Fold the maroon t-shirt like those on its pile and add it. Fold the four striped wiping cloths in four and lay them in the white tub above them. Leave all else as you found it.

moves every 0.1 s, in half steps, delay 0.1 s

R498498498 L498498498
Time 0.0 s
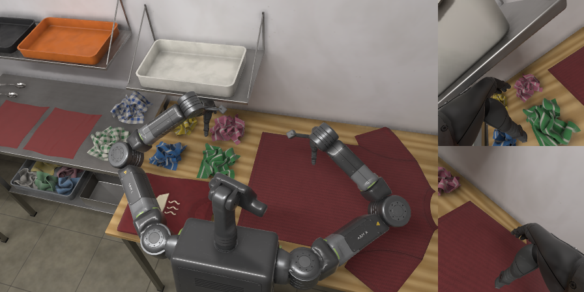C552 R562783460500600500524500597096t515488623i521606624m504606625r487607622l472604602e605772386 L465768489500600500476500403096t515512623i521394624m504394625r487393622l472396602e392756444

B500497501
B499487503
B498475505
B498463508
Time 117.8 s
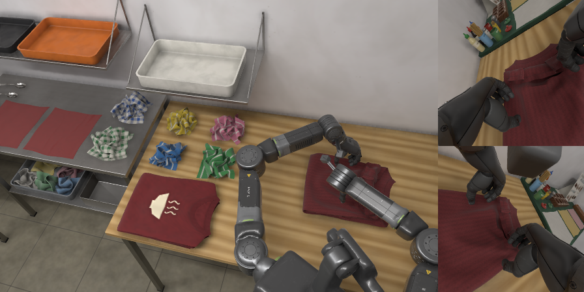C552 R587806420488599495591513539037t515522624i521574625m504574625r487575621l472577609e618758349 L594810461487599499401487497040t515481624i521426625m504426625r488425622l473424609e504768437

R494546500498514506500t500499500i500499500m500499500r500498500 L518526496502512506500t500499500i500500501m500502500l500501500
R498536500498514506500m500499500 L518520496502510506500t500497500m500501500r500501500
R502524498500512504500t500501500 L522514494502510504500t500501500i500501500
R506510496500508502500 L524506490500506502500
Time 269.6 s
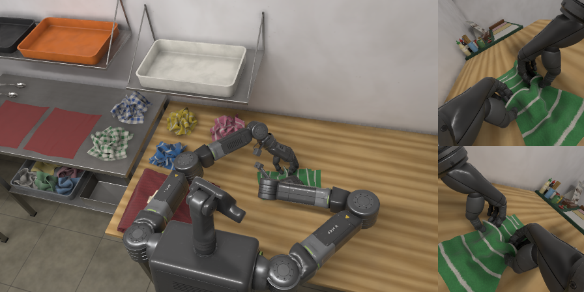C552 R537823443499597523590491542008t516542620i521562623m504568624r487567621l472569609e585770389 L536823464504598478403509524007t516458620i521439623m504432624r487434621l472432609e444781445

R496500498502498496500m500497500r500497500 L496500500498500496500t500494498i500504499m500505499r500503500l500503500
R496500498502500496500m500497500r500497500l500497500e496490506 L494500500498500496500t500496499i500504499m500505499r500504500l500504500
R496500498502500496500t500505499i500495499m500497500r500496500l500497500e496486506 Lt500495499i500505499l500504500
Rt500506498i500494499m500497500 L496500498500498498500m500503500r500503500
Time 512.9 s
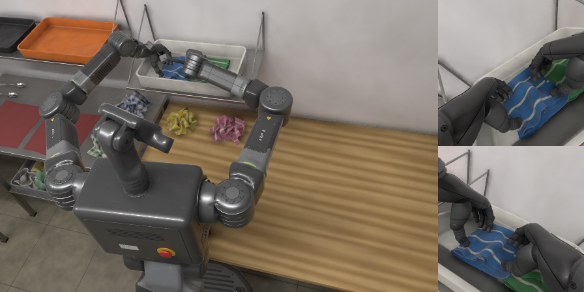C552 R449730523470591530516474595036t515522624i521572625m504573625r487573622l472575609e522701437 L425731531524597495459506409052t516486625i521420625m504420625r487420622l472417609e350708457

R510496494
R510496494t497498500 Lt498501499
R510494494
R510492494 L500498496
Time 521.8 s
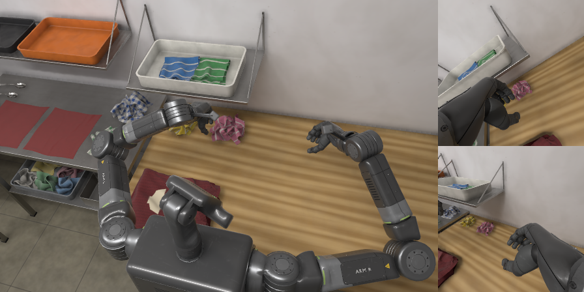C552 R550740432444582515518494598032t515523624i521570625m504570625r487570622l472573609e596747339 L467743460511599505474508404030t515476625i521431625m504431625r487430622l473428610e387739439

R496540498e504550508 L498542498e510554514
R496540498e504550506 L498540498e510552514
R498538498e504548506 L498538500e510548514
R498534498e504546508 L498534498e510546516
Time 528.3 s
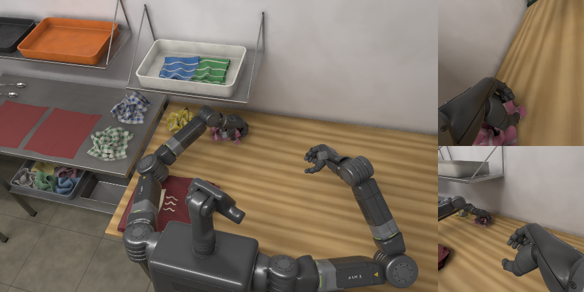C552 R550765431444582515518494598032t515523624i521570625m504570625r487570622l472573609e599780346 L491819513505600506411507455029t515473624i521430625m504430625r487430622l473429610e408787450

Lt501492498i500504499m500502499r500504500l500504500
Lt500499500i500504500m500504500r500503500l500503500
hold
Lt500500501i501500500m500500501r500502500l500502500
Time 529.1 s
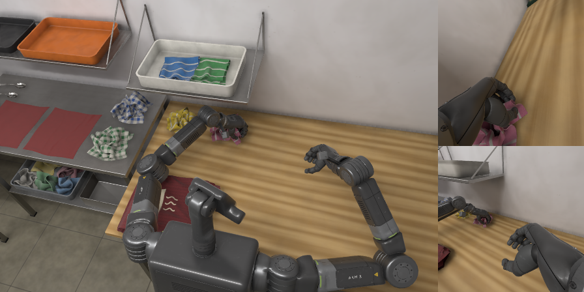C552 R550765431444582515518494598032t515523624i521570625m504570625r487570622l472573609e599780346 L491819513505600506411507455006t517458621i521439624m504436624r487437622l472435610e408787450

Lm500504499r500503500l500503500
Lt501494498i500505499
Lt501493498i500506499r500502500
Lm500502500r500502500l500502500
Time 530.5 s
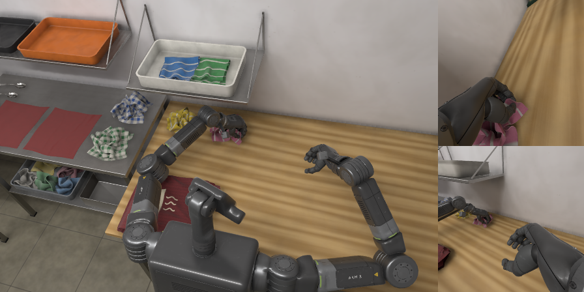C552 R550765431444582515518494598032t515523624i521570625m504570625r487570622l472573609e599780346 L491819513505600506411507455000t516454621i521440625m504442624r487444622l472442610e408787450

L498476476r500501500l500501500
L498472472t501490496
L498474472m500503499
L498474472
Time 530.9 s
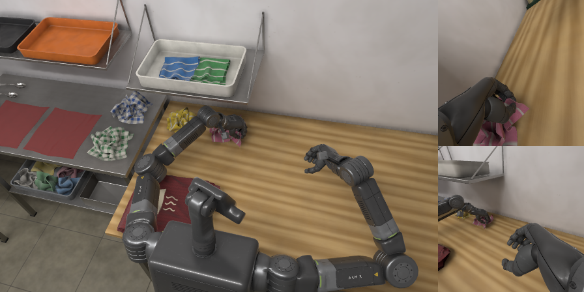C552 R550765431444582515518494598032t515523624i521570625m504570625r487570622l472573609e599780346 L491815508505600507411507455000t516454621i521440625m504442624r487444622l472443610e405786450

L500474472m500504499e488486502
L500472472t501489496
L498478476
Li499511496r500501500l500501500
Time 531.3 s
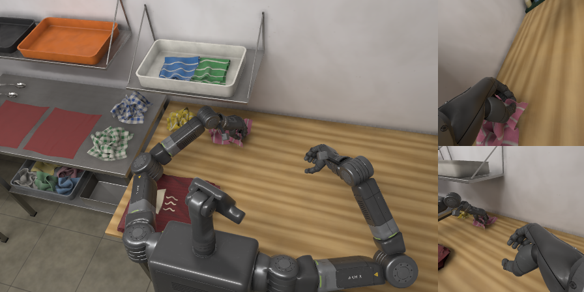C552 R550765431444582515518494598032t515523624i521570625m504570625r487570622l472573609e599780346 L491810503505600507411507455000t516454621i521440625m504443624r487445622l472443610e402784451

L498494496t501489495i499512496m500504498
hold
Lr500501500
L498498498
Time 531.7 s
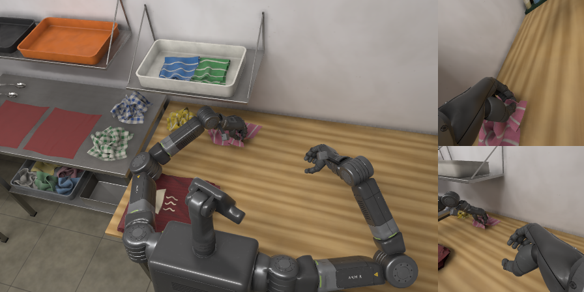C552 R550765431444582515518494598032t515523624i521570625m504570625r487570622l472573609e599780346 L491810502505600506411507455000t516454621i521440625m504443624r487446622l472444610e402784451

hold
hold
L498498498
hold
hold
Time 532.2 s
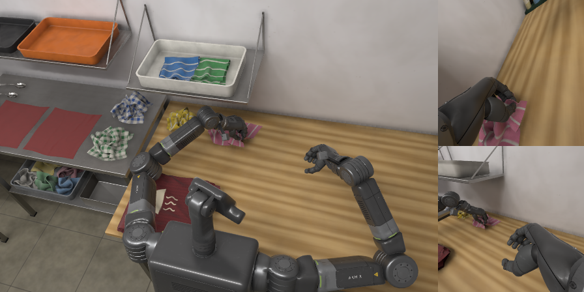C552 R550765431444582515518494598032t515523624i521570625m504570625r487570622l472573609e599780346 L491810502505600506411507455000t516454621i521440625m504443624r487446622l472444610e402784451

L500494482498496498500
L505492462496490498500
L511488440494482496500
L515486426492478494500
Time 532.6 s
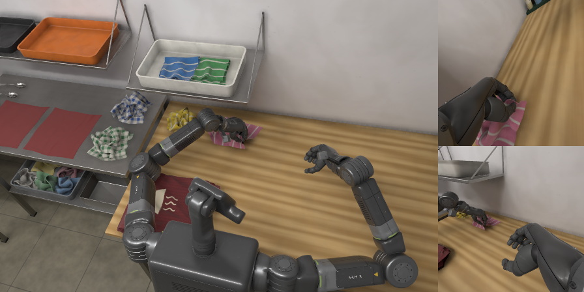C552 R550765431444582515518494598032t515523624i521570625m504570625r487570622l472573609e599780346 L493809496506600504414507450000t516454621i521440625m504443624r487446622l472444610e400784450

L515484422492476494500
L513482424492474494500
L513478434490474494500
L511476442488476492500
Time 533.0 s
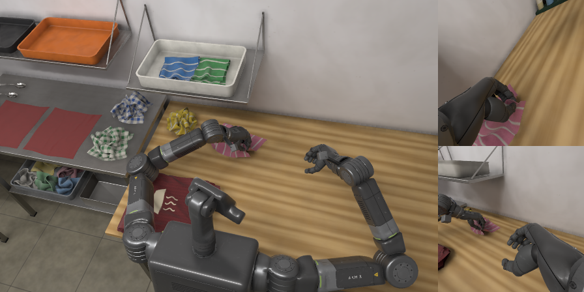C552 R550765431444582515518494598032t515523624i521570625m504570625r487570622l472573609e599780346 L496806481510600501424508435000t516454621i521440625m504443624r487446622l472444610e399785450

L511474452486480488500
L509472458484484484500
L507468460482488480500e494500498
L507464462480490480500
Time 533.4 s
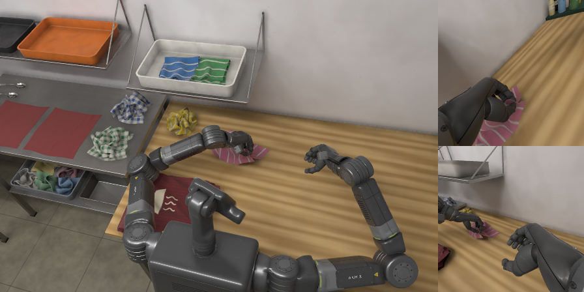C552 R550765431444582515518494598032t515523624i521570625m504570625r487570622l472573609e599780346 L499800472520598492433508426000t516453621i521440625m504443624r487446622l472444610e399785450

L507460464480490478500
L506460466480488478500
L504458468482488478500
L502454470482488480500
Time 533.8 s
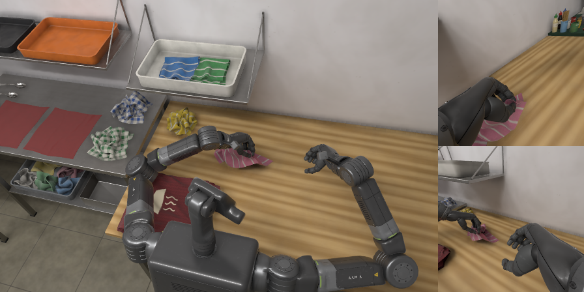C552 R550765431444582515518494598032t515523624i521570625m504570625r487570622l472573609e599779346 L501793465536592482440508420000t516453621i521440625m504443624r487446622l472444610e398786450

L502454474482488480500
L502454478480490480500
L500454482480490478500
L498452486482490478500
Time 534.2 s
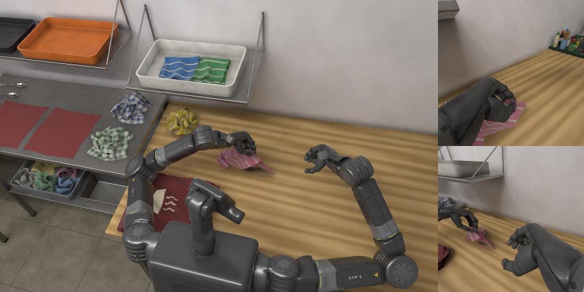C552 R550765431444582515518494598032t515523624i521570625m504570625r487570622l472573609e599779346 L502784461550583474448505415000t516453621i521440625m504443624r487446622l472444610e397787449

L498452488484490478500
L498454492484492476500
L496456494484494474500
L494454494486494474500
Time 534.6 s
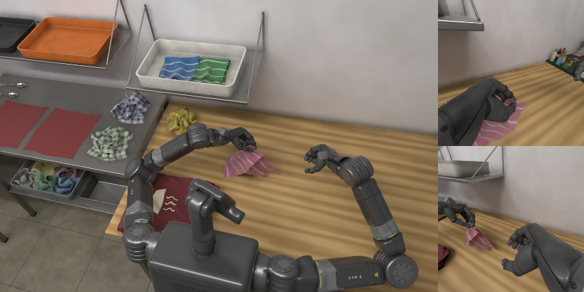C552 R550765431444582515518494598032t515523624i521570625m504570625r487570622l472573609e599779346 L503774459564571469453504412000t516453621i521440625m504443624r487446622l472444610e396788449

L494452494486494474500
L496452494486496474500
L496454494486496472500e492512496
L496452494486496472500
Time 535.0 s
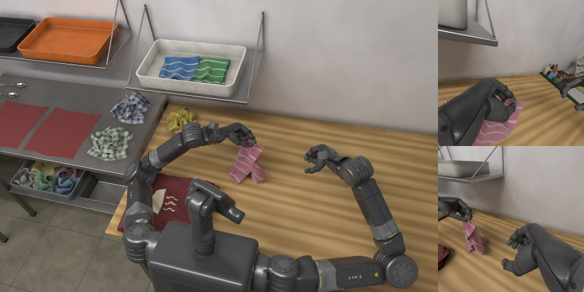C552 R550765431444582515518494598032t515523624i521570625m504570625r487570622l472573609e599779346 L503765458576555466457504410000t516453621i521440625m504443624r487446622l472444610e395791448

L496450496486494472500
L496452496486496474500
L498468496492498484500
hold
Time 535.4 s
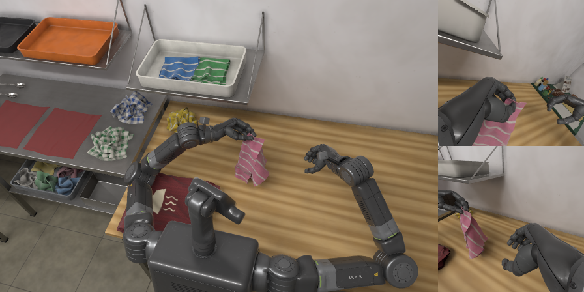C552 R550765431444582515518494598032t515523624i521570625m504570625r487570622l472573609e599780346 L503756457585539464460503408000t516453621i521440625m504443624r487446622l472444610e395793447

L498494498500500498500
hold
hold
hold
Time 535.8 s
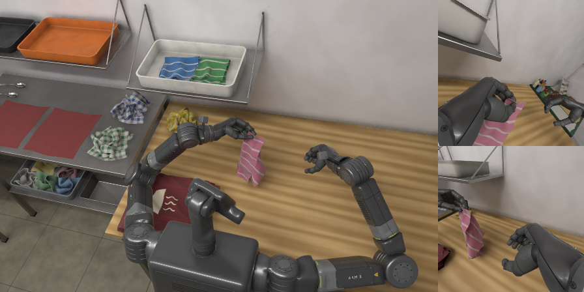C552 R550765431444582515518494598032t515523624i521570625m504570625r487570622l472573609e599780346 L503755457585538464460503408000t516453621i521440625m504443624r487446622l472444610e395793447

hold
hold
hold
hold
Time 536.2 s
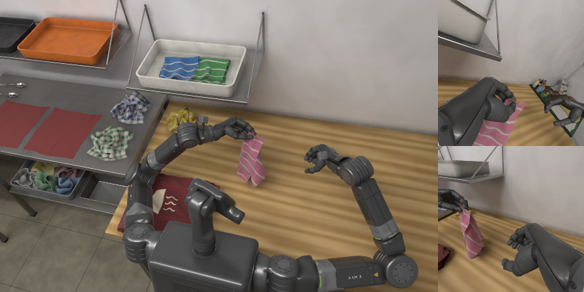C552 R550765431444582515518494598032t515523624i521570625m504570625r487570622l472573609e599780346 L503755457585538464460503408000t516453621i521440625m504443624r487446622l472444610e395793447

hold
hold
hold
hold
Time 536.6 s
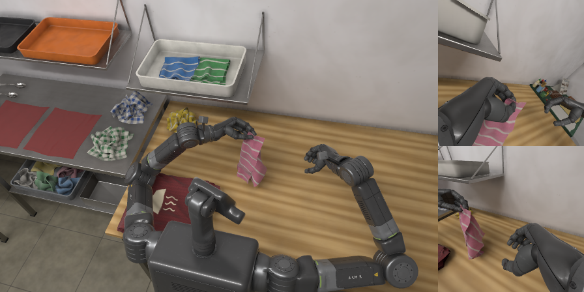C552 R550765431444582515518494598032t515523624i521570625m504570625r487570622l472573609e599780346 L503755457585538464460503408000t516453621i521440625m504443624r487446622l472444610e395793447

hold
hold
hold
hold
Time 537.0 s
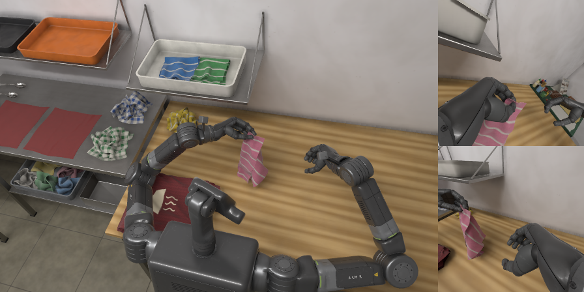C552 R550765431444582515518494598032t515523624i521570625m504570625r487570622l472573609e599780346 L503755457585538464460503408000t516453621i521440625m504443624r487446622l472444610e395793447

hold
hold
hold
hold
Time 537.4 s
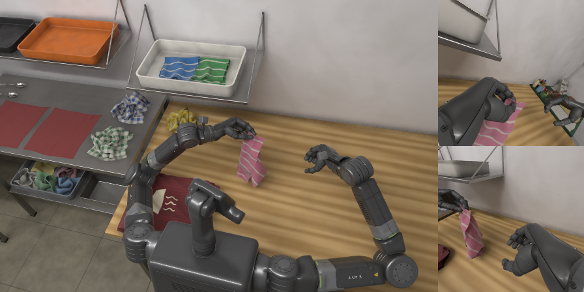C552 R550765431444582515518494598032t515523624i521570625m504570625r487570622l472573609e599780346 L503755457585538464460503408000t516453621i521440625m504443624r487446622l472444610e395793447

hold
hold
hold
hold
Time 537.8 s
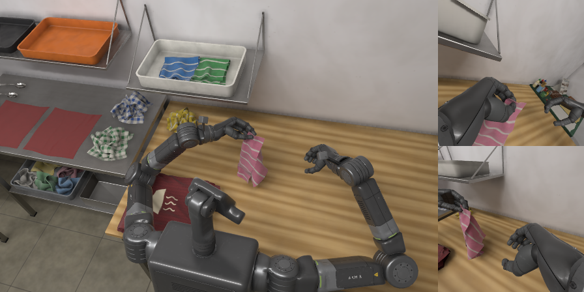C552 R550765431444582515518494598032t515523624i521570625m504570625r487570622l472573609e599780346 L503755457585538464460503408000t516453621i521440625m504443624r487446622l472444610e395793447

hold
hold
hold
hold
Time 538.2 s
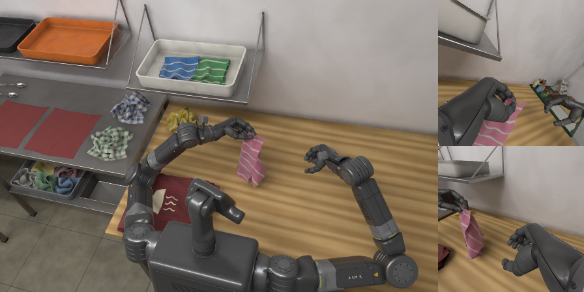C552 R550765431444582515518494598032t515523624i521570625m504570625r487570622l472573609e599780346 L503755457585538464460503408000t516453621i521440625m504443624r487446622l472444610e395793447

hold
hold
hold
hold
Le492492502
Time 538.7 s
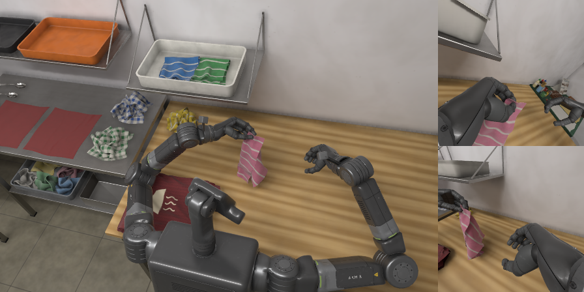C552 R550765431444582515518494598032t515523624i521570625m504570625r487570622l472573609e599780346 L503755457585538464460503408000t516453621i521440625m504443624r487446622l472444610e395793447

Le474472502
Le460452501
Le454440499
Le456438497
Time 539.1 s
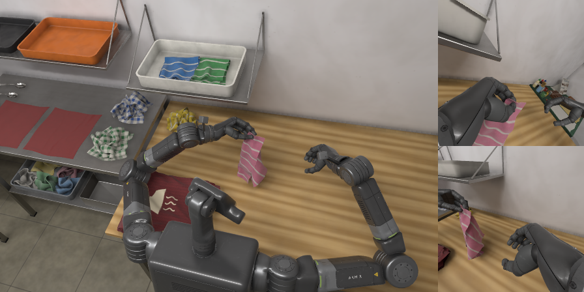C552 R550765431444582515518494598032t515523624i521570625m504570625r487570622l472573609e599780346 L503755457585538464460503408000t516453621i521440625m504443624r487446622l472444610e388785448

Le460438495
Le466442494
hold
L496498500500498500500e490480498
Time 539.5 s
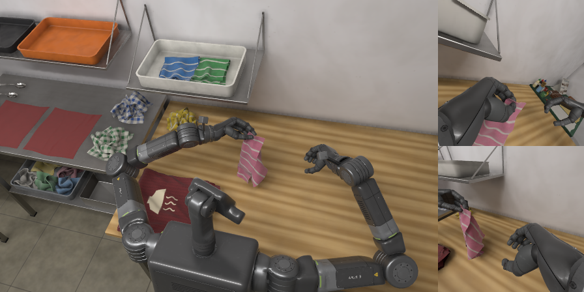C552 R550765431444582515518494598032t515523624i521570625m504570625r487570622l472573609e599780346 L503755457585538464460503408000t516453621i521440625m504443624r487446622l472444610e382775447

hold
hold
hold
hold
hold
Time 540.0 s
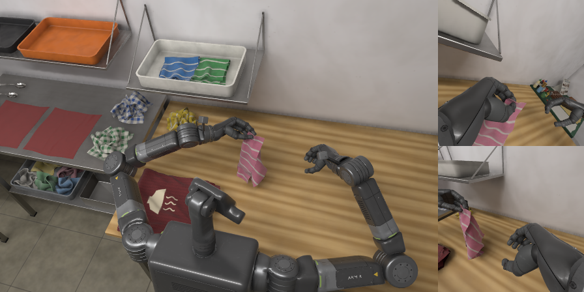C552 R550765431444582515518494598032t515523624i521570625m504570625r487570622l472573609e599780346 L503756457585538465461503408000t516453621i521440625m504443624r487446622l472444610e381774447

L498498498
hold
Rl500499500
R496496500500502504500
R496492504500504510500
R494488508498506518500
R492486512496508524500
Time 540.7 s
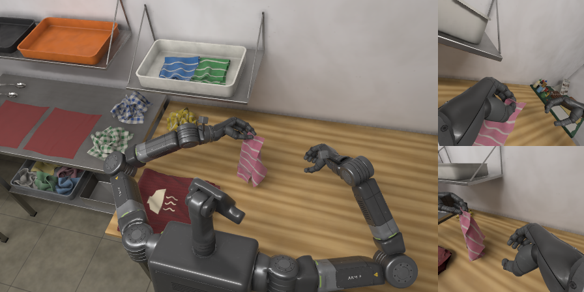C552 R549764432440578516520495598032t515523624i521570625m504570625r487570622l472572609e599780347 L503756457585538465461503408000t516453621i521440625m504443624r487446622l472444610e381774447

R490486514496510528500
R488486514496512530500t500501500i500499500m500499500r500499500
R484486514496512530500
R480486514498512530500
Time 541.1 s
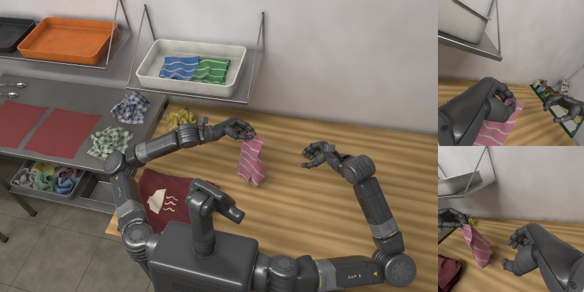C552 R547761435427565519528504596030t515524624i521569625m504569625r487570622l472572609e599782348 L503756457585538465461503408000t516453621i521440625m504443624r487446622l472444610e381774447

R478488516498510528500
R478490516496510528500t500501500l500499500
R476492516496510528500
R474492514496512530500
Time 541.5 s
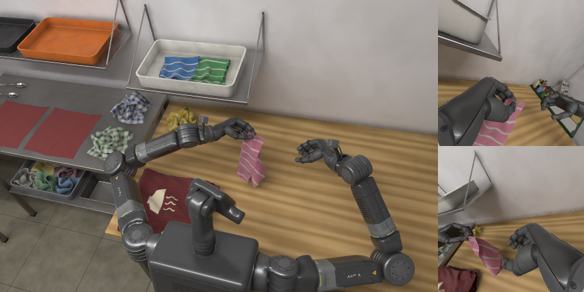C552 R542759439417550523533512594029t515525624i521569625m504569625r487569622l472572609e599784349 L503756457585538465461503408000t516453621i521440625m504443624r487446622l472444610e381774447

R472492514496512530500
R470494514496510530500i500499500m500499500r500499500l500499500
R470496516498510528500
R468496516498510528500
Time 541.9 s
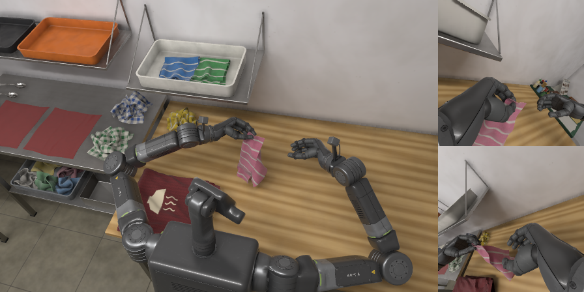C552 R537758442410533528536522591028t515525624i521568625m504568625r488569622l472571609e598786350 L503756457585538465461503408000t516453621i521440625m504443624r487446622l472444610e381774447

R468498516496510528500
R466498516496510530500t500501500i500499500m500499500
R464500515496510524500
R462500515498508518500t500502500r500499500l501499500
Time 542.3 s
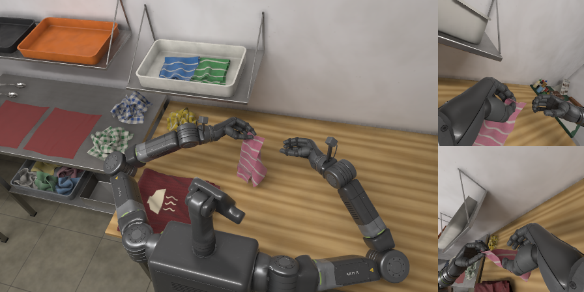C552 R530757445407517533537532587027t515525625i521567625m504568625r488569622l472571609e597789353 L503756457585538465461503408000t516453621i521440625m504443624r487446622l472444610e381774447

R458498517t500504499i500499500m500499500
R452498519500502504500t500502500r500498500l500498500
R450496519t500503499i500499500r500499500
R454498517t500499500m500499500r500499500l500499500
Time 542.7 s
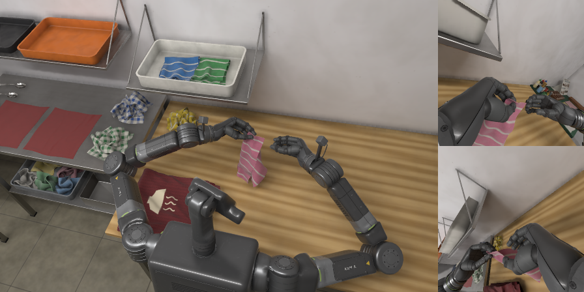C552 R522757449407513535538534586023t515528624i521567625m504567625r488567622l472569609e595791361 L503756457585538465461503408000t516453621i521440625m504443624r487446622l472444610e381774447

R462498515t500502500i500499500
R468498512t499499500r500499500l500499500
R472498510t500502500i500499500
R474498508t500499500
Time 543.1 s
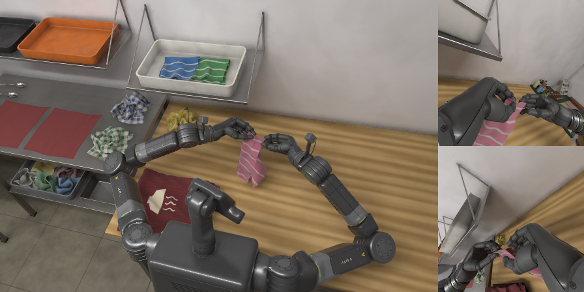C552 R515757452407513535538534586022t515529624i521566625m504566625r488566622l472568609e592791368 L503756457585538465461503408000t516453621i521440625m504443624r487446622l472444610e381774447

R480498506
R486498504
R492496502
hold
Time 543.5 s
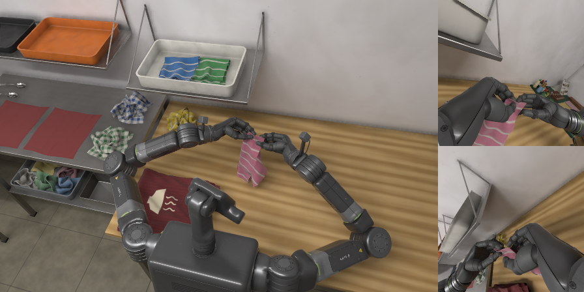C552 R512757454407513535538534586022t515528624i521565625m504566625r488566622l472568609e591791371 L503756457585538465461503408000t516453621i521440625m504443624r487446622l472444610e381774447

R498498498
Ri500499500m500499500r500498500l500498500
Rt500501500r500497500l500497500
Rt500507498i500497499m500498499
Rt500503500i500498500m500497500
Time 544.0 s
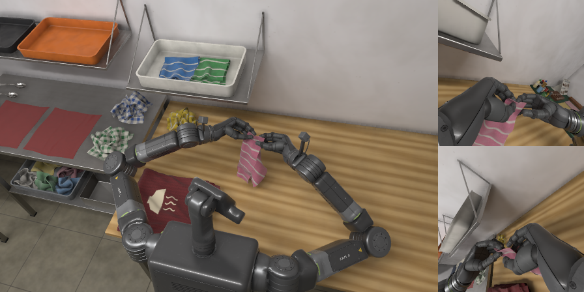C552 R512757454407513535538534586021t515529624i521564625m504565625r488564622l472566609e591791372 L503756457585538465461503408000t516453621i521440625m504443624r487446622l472444610e381774447

Rt500504500i500498500m500499500
Rt501509498i500495499m500497500
Rt500500501i500498500m500498500r500498500l500498500
Rt500499500m500499500r500497500l500497500
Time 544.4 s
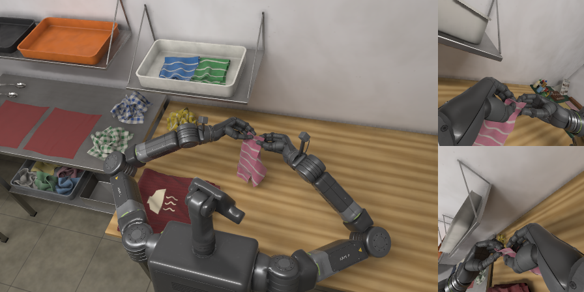C552 R512757454407513535538534586010t516536623i521560624m504562625r488563622l472565609e591791372 L503756457585538465461503408000t516453621i521440625m504443624r487446622l472444610e381774447

Rt500504499i500498499m500498499r500498500
Rt500498500i500501500m500501500
Rt500505499i500498500m500499500
Rt501509497i500496499m500497499
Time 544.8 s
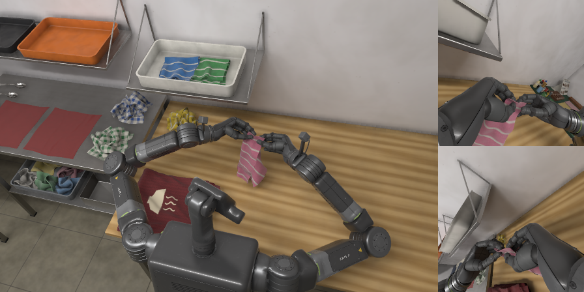C552 R512757454407513535538534586009t516536623i521560624m504561624r488561622l472562609e591791372 L503756457585538465461503408000t516453621i521440625m504443624r487446622l472444610e381774447

Rt502516494i500491497m500495498
Rt499494502i500502501m500500501
Rt499493502r500496500l501496500
Rt500498501i500500501m500501501r500495500
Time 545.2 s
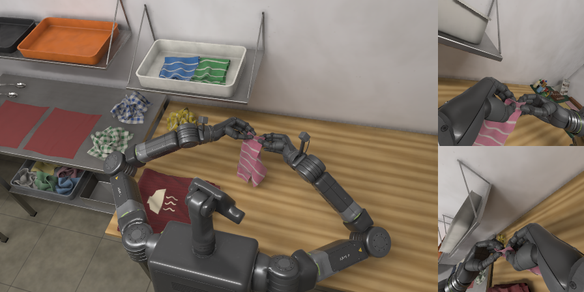C552 R512757454407513535538534586003t516540622i521558624m504559624r488560622l472562609e591791372 L503756457585538465461503408000t516453621i521440625m504443624r487446622l472444610e381774447

Rt500497501i500500501m500499500r500499500l500499500
Rt500499501i500499500m500499500r500497500l500497500
Rt500504499i500497498m500498499r500497500
Rt500500501i500498500m500498500r500501500l500501500
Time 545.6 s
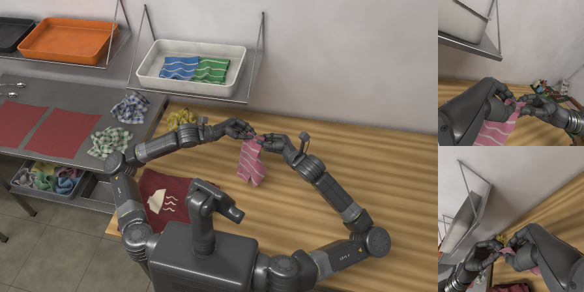C552 R512757454407513535538534586008t515536624i521558625m504559625r488556622l472558609e591791372 L503756457585538465461503408000t516453621i521440625m504443624r487446622l472444610e381774447

Rt500504499i500497499m500499500r500498500l500498500
Rt501509497i500494498m500498499r500498500
Rt500499500i500501500m500501500r500499500l501500500
Rt500503499i500499500m500499500r500498500l500498500
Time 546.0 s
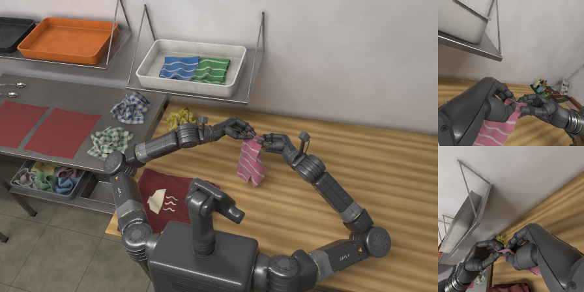C552 R512757454407513535538534586000t516541623i521555624m504557624r488554622l472556609e591791372 L503756457585538465461503408000t516453621i521440625m504443624r487446622l472444610e381774447

Rt501510496i500495498m500497499
Rt502517493i500491496m501495498
hold
Ri499491497
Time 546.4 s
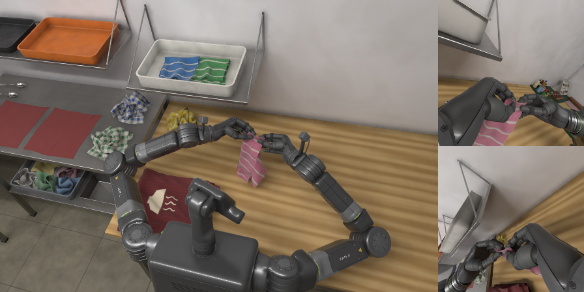C552 R512757454407513535538534586000t516543622i521556624m505556624r488553622l472554609e591791372 L503756457585538465461503408000t516453621i521440625m504443624r487446622l472444610e381774447

Ri499491497m500497499
hold
Rr500499500
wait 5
R500498498
hold
hold
hold
Lt501492497i499510497m500503499
Lt501495498i499509497m500502499
Lt501496498
Lt500501500i500506498m501500500r500498500l500498500
Lt500510502i500501499m500497501r500493500l500494500
Lt499514503i500498500m500495501r500492500
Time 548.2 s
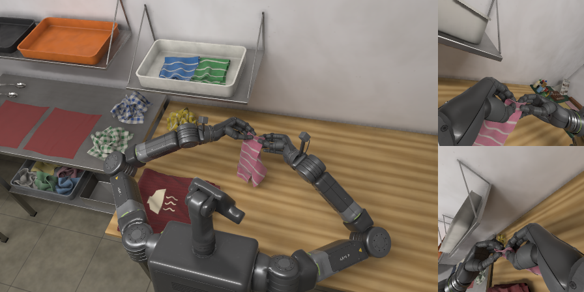C552 R512757454407513535538534586000t516543622i521555625m504556624r488552622l472554609e591792371 L503756457585538465461503408000t515455621i521441625m504443624r487445622l472443610e381774447

Lt500513503m500495501l500494500
Lt500507502
L496498498t500505500i500496500m500497500r500496500l500495500
Lr500497500
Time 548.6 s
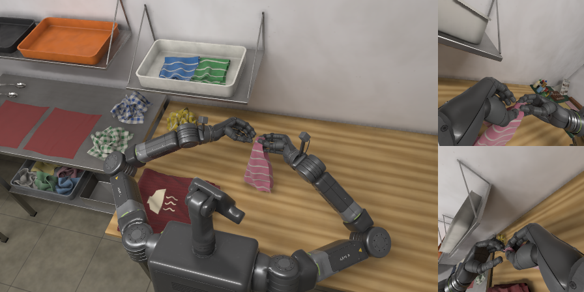C552 R512757454407513535538534586000t516543622i521555625m504556624r488552622l472554609e591792371 L503756457585538465461503408016t515469625i521439625m504438625r487438622l472436610e381774446

Lt500502500
hold
Lt500502500i500498500m500498500r500498500l500498500
R500496498 L496498500
